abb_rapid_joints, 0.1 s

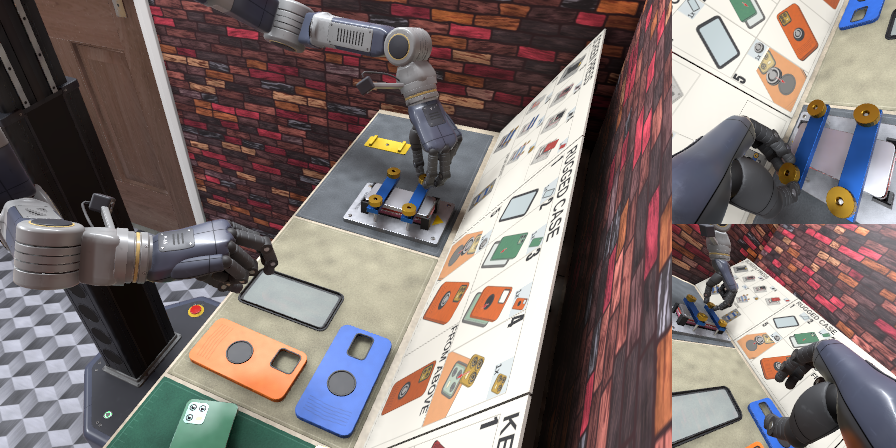R joints 55 -6 -33 116 57 -77 -61, 437 -139 143, 39 35 -85, 63 57 53, 37, tips 15 20 125, 24 73 125, 6 73 125, -10 40 66, -21 39 59. L joints 58 55 -76 75 70 -61 -32, 560 265 68, -1 1 -100, -77 64 1, 18, tips 15 -30 124, 24 -63 125, 6 -63 125, -10 -42 56, -22 -42 51. Torso joints 609. Base. Camera 755 -508 635, -34 67 -66, 90 42 -3
T_ROB_R: MoveAbsJ [55.4,-6.3,-32.7,116.4,57.3,-76.8,-61.0], vmax, fine, tool0;
T_ROB_R: g_MoveTo 37.4;
T_ROB_R: Set_thumb [15.2,20.2,124.7];
T_ROB_R: Set_index [23.7,72.7,125.2];
T_ROB_R: Set_middle [6.0,72.6,125.2];
T_ROB_R: Set_ring [-9.7,40.1,66.4];
T_ROB_R: Set_little [-21.0,38.7,59.4];
T_ROB_L: MoveAbsJ [57.8,54.7,-76.0,75.4,70.5,-60.5,-31.8], vmax, fine, tool0;
T_ROB_L: g_MoveTo 18.0;
T_ROB_L: Set_thumb [15.1,-29.9,123.9];
T_ROB_L: Set_index [23.6,-62.9,125.5];
T_ROB_L: Set_middle [6.0,-62.9,124.7];
T_ROB_L: Set_ring [-10.3,-41.6,56.4];
T_ROB_L: Set_little [-21.9,-41.7,51.0];
Set_torso [608.7];
Set_base [0.0,0.0,0.0];

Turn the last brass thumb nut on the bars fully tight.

T_ROB_R: MoveAbsJ [55.3,-6.3,-32.8,116.4,57.3,-76.8,-61.0], vmax, fine, tool0;
T_ROB_R: g_MoveTo 37.1;
T_ROB_R: Set_thumb [15.3,20.3,124.7];
T_ROB_R: Set_ring [-9.8,40.9,66.0];
T_ROB_R: Set_little [-20.7,38.8,59.4];
T_ROB_L: MoveAbsJ [50.8,58.9,-71.7,61.5,86.7,-71.0,-63.3], vmax, fine, tool0;
T_ROB_L: g_MoveTo 3.0;
T_ROB_L: Set_thumb [15.7,-45.6,119.1];
T_ROB_L: Set_index [22.0,-52.5,122.2];
T_ROB_L: Set_middle [5.9,-56.4,122.4];
T_ROB_L: Set_ring [-10.5,-42.9,55.8];
T_ROB_L: Set_little [-21.4,-41.3,51.2];
